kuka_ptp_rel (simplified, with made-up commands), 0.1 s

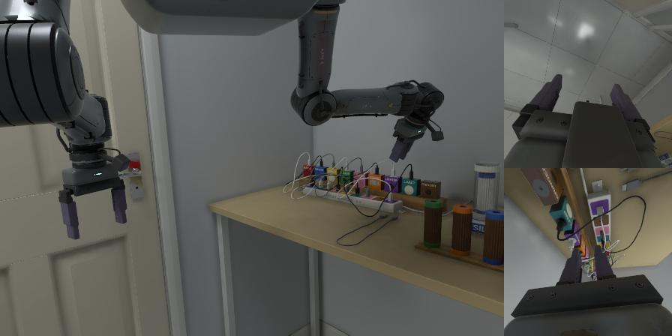R joints 28 4 93 92 9 -98 -116, 262 -658 176, 49 3 -87, -23 97 -10, 27. L joints -48 5 -7 134 16 -85 23, 161 241 143, 0 0 -100, 50 -87 0, 94. Torso joints 668. Base. Camera -629 214 375, 91 -37 -18, -39 -92 -6

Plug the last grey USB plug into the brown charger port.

R: PTP_REL {A1 -4.53, A2 -4.18, A3 -4.88, A4 4.66, A5 0.47, A6 3.02, A7 3.26}
